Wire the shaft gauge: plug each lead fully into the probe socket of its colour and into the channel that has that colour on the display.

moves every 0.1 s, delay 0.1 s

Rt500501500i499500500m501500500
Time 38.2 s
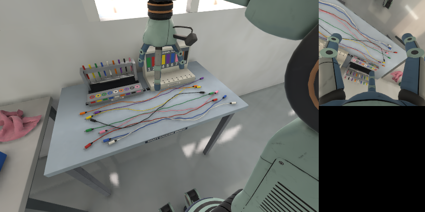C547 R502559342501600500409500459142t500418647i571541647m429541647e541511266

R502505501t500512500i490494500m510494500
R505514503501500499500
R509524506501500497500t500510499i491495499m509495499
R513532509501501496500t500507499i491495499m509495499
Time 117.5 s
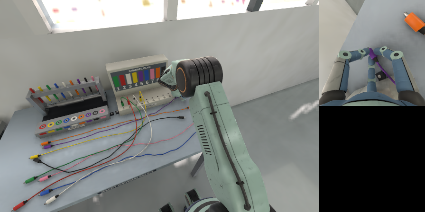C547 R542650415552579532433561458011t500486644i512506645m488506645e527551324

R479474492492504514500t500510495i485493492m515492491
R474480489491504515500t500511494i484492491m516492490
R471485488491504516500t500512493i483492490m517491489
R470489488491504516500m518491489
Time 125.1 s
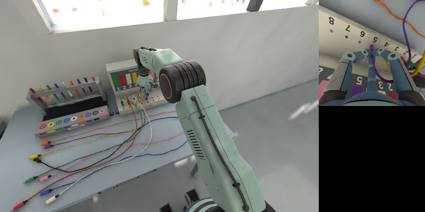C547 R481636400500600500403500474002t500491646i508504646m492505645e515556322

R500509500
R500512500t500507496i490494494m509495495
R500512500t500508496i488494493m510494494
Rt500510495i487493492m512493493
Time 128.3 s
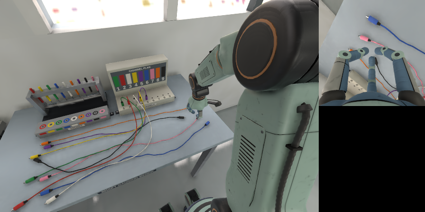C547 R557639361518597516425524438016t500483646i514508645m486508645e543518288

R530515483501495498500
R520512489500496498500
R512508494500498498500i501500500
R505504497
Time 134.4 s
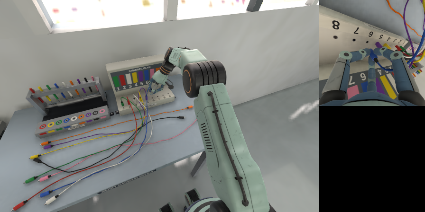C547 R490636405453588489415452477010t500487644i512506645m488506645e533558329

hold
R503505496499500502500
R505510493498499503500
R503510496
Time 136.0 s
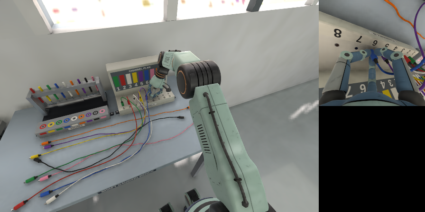C547 R490643404469595492409468475009t500490643i511508645m488508644e528558328

hold
R500508500
R500510500
R501510500
R501510500t500509495i483489489m517489489
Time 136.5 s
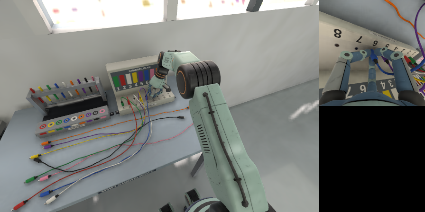C547 R490644404469595492409468475009t500490643i511508644m488508644e528558329

hold
hold
hold
R500504499t500505498i491494496m509494496
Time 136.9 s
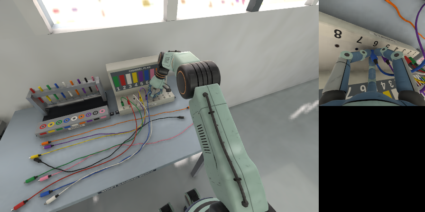C547 R490644404469595492409468475009t500490643i511508644m488507644e528558329

R500500499t500500499i499500500m501500500
R500498499t500498500i502501500m499501500
R500496499t500498500i502502500m498502500
R503489500t500498500
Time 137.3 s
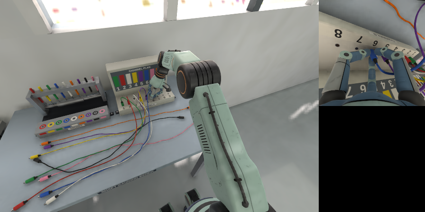C547 R490643404470595492408469475013t500487643i513508645m486508645e528557328

R509481502501500498500
R522477504502500494500
R533478503503498489500m501499499
R541486494504494487500t500496502i502500501m499500501
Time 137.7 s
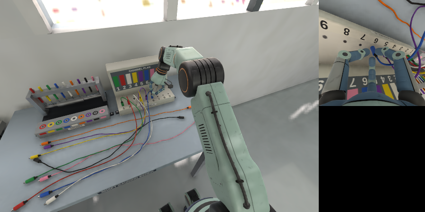C547 R497635405476597494407475474016t500486643i514510645m485509645e530553326

R545494482504490487500i503500501m498500501
R545500474504488488500t500495503i503501502m498501502
R545504469505486489500m498501501
R543506467505485490500i501500501m499500501
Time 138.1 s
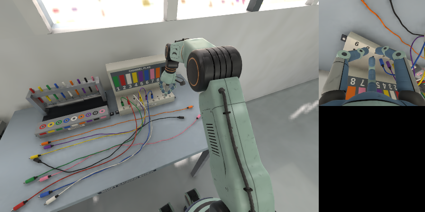C547 R517633397494600498409493459022t500481646i517510646m483510646e534539316

R542507467505485490500t500501500
R543507467505485491500t500501500i499499500m501500500
R542507467505486491500
R542509466506486491500t500504499i495497498m505497498
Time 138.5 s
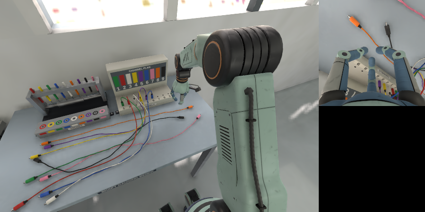C547 R536636382506600506421509440022t500481647i517510647m483510647e539527303

R540511468506486492500t500501500i499500500m501499500
R536513473506488493500
R530515480505491494500
R520513488503494496500t500499500
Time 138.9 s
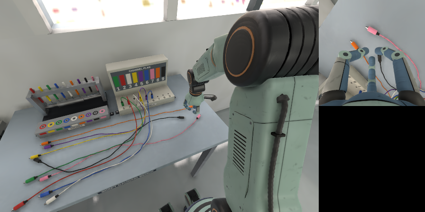C547 R552641370515597518436523427019t500483646i515509646m485509646e542521294

R512510493502497498500
R506505497
hold
hold
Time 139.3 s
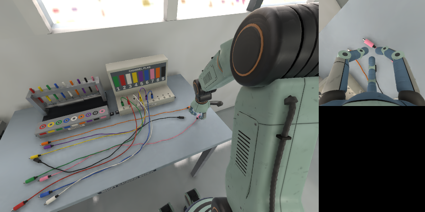C547 R557645367516596521439527425020t500482646i515509647m485509646e543521294

R500501500
hold
hold
hold
R503507504499500500500
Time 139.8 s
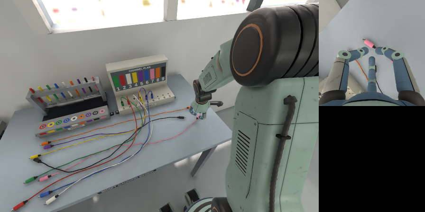C547 R557645367517596521439527425020t500482646i515509647m485509646e543521294

R506515508498501501500
R507519509497501502500
R505517506498500502500
R503514503499500501500
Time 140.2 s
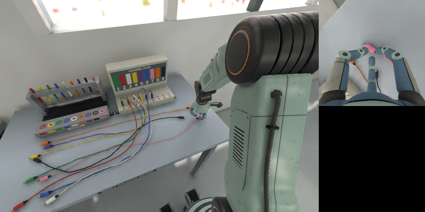C547 R560652370515597517438523425020t500482646i515509647m485509646e544526302

R501511501
R502507502
R503506503t500499501
R504506504502500498500
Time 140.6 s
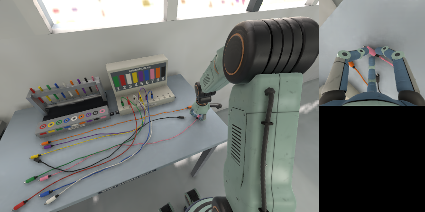C547 R561654371515597518438523425018t500484645i515509647m485509646e545527304

R504505504505500496500
R502505502507500494500t500500501i496497498m504498498
R501505500509500492500t500502500i493495497m507496497
R499505498510500491500t500502499
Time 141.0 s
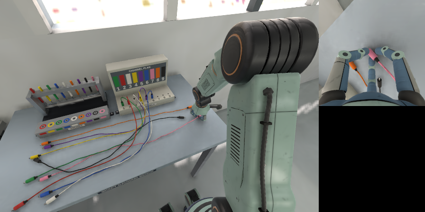C547 R562655373523593528441536428014t500485645i513507645m486508646e543527304

R498504498510500492500i496498498
R498504498509500492500t500502499
R498504498510500492500t500504499i495498498m506497498
R498504498512500490500t500505498i494498497m507497497
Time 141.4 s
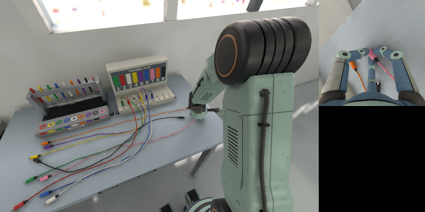C547 R562655372535584541447554435013t500484645i512506645m487506645e540527303

R498503499512500490500t500506498i493497497m508497497
R498502501508500494500
hold
hold
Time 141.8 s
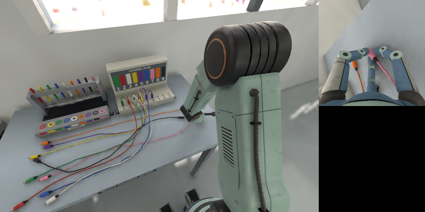C547 R561656372542576550452566442012t500485645i512505645m488506645e537529305

R499491501498501502500
R497481503496503503500t500511495i488495494m512495494
R493474506494504505500t500511494i487494492m513493492
R488471508492505507500t500509496i489495494m511493494
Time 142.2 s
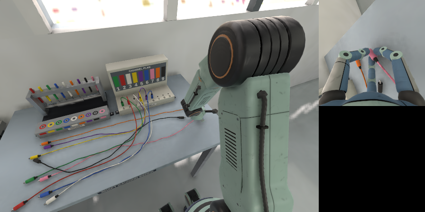C547 R560649373541580544447560440011t500486645i512506645m488507645e538525300

R482474511490507509500t500509495i488494493m512492492
R476481512489508510500t500508496i489495494m511493493
R473488513488507511500
R472490513488508512500m512494494
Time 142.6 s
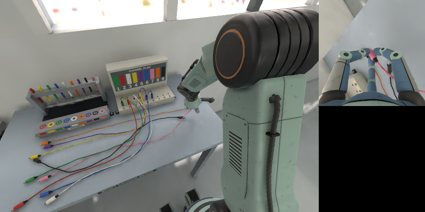C547 R550640378532591527433542439011t500486645i512506645m487506645e537524298

R471491513489508513500t500510494i486494492m514492492
R471492514489508513500t500512493i484493490m516491490
R471493515489508514500t500513493i483492490m517490489
R471494514490508514500
